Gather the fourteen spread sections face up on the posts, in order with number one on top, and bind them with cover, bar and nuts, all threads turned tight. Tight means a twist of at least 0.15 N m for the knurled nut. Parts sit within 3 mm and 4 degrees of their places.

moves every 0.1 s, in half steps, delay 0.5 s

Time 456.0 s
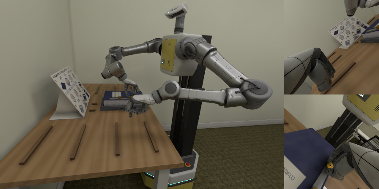C518 R480581492499600501597501526015t516534634i526566634m507564633r489546560e442511561 L488577407462593502592538495000t522453587i519448634m506453580r489457572e618537393

Rt500501500i500501500
Rt500501500i500502499m500502499
Rt500501500i500502500m500502500
Rt500498499i500505500m500505500r500500501
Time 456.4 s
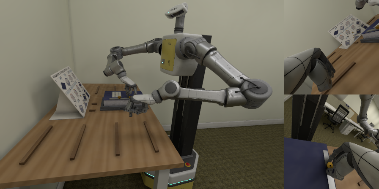C518 R480581492499600501588502452016t516534634i526566634m507564633r489546560e440510581 L488576407462593502592538495000t522453587i519448634m506453580r489457572e618537393

Rt499495499i500506501m500507501r500498505
Rm500506502r500497507
Rm500504502r500498507
R500498503500476500500t500500501m500502501r500499506
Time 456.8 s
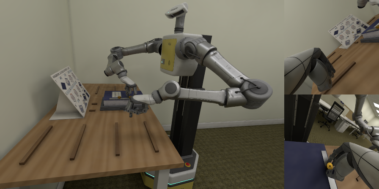C518 R480581492500600500585500448020t515530634i526567634m507566633r489546560e441511582 L489577407462593502592538495000t522453587i519448634m506453580r489457572e618537393

R500500503500430500500i500501500r500500504
R502500501500400500500m500501500
R503498500502390501500
R504498501502388501500
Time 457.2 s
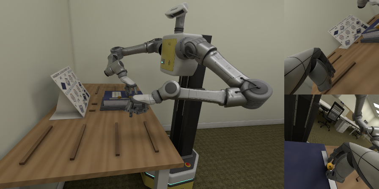C518 R480581492500600500585500448031t515526633i526574635m507573634r489544565e441511582 L489577407462593502592538495000t522453587i519448634m506453580r489457572e618537393

R503498502502390501500
R502498504502390501500
R502498504502388501500
R502498504500388503500
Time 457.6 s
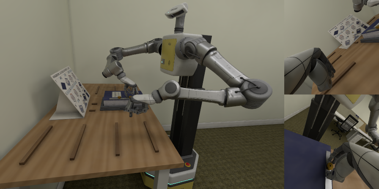C518 R480581492500600500598500479033t514526634i526575635m507575635r489543571e441512572 L489576407462593502592538495000t522453587i519448634m506453580r489457572e618537393

R500498503500388503500
R500498503500390503500
R500496503500390503500
R499496504500390503500
